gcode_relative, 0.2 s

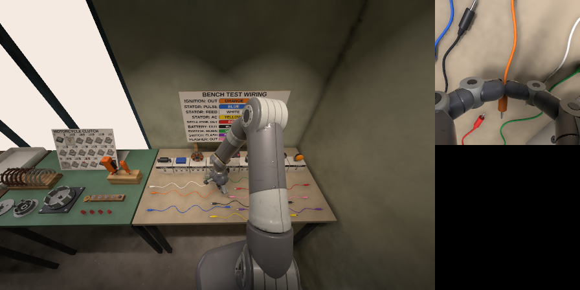R 535 7 53, 3 1 -100, 95 31 3, 0, tips 0 -15 158, 30 114 166, 0 6 160, -30 114 166. Base. Camera 21 137 907, 71 -17 -68, -23 -97 0

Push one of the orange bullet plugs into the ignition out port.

G91 G1 X16.0 Y36.0 Z20.0 A0.6 B-0.1 C6.6 S0.0
M100 (thumb) 0.0 0.9 -0.8
M100 (middle) 0.0 -2.4 -1.2
M100 (ring) 0.0 -3.3 2.5
